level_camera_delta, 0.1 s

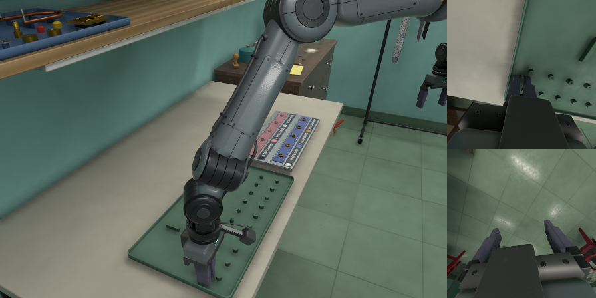R 840 552 1253, 0 100 0, 97 0 23, 94. L -42 605 473, 0 100 0, 37 0 93, 12. Base. Camera 627, 0 52 85, 100 1 0

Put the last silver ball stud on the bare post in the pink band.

R500500500 L500482500500500500496 B500500500
